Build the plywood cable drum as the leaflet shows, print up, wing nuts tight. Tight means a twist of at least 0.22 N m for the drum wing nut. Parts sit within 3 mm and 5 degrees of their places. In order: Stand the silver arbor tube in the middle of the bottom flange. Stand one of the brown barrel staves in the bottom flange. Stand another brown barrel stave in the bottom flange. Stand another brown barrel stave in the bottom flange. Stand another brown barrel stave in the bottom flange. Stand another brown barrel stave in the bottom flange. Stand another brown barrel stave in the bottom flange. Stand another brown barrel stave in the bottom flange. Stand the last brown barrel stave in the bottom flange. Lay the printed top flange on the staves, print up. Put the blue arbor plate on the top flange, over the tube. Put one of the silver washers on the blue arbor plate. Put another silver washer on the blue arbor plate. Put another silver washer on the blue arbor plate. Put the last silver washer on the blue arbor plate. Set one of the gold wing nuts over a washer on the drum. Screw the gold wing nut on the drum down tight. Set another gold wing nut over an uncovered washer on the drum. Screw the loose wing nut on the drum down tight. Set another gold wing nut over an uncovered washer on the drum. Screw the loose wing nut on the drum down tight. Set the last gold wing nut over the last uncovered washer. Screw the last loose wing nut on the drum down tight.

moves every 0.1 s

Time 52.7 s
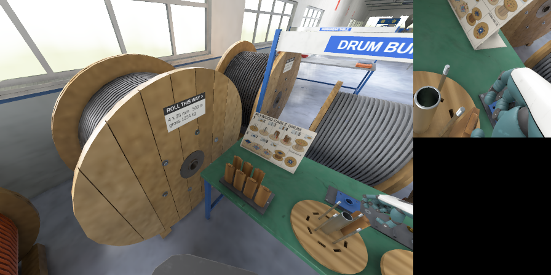C539 R660648309481598499499501600021t517522607i517572608m506543572r490540562l478540555e617596228 E512539

R499488500r500500502
Rl501500502
Rm500500501r500500502
R498498499r500500502l500500502
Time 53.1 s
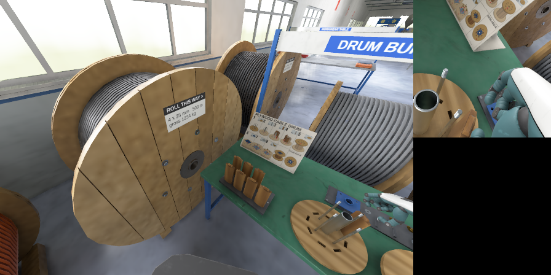C539 R661647309481598499499501600021t517522607i517572608m506544574r490540564l479540558e617595227 E512539

Rr500500502l500500502
hold
B501503498
B505511492
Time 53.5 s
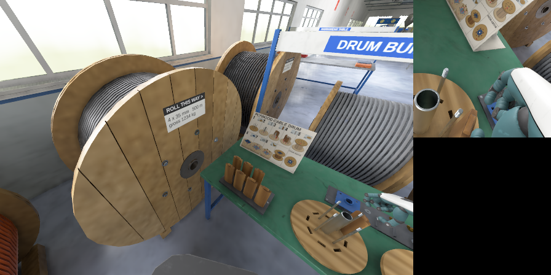C539 R660647309481598499499501600021t517522607i517572608m506544574r490540566l478540559e617594227 E512539

B511523483
B516535474
B520544468
B524551463
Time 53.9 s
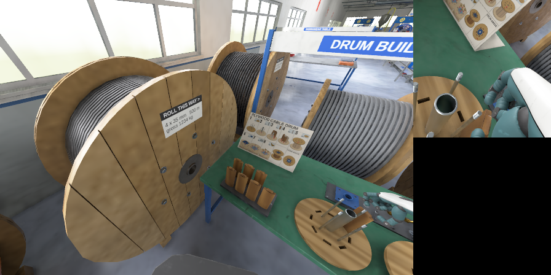C539 R659646310481598499498500600021t517522607i517572608m506544574r490540566l478540559e619594227 E512539

B527555460
B527556459
B526554460
B524549464
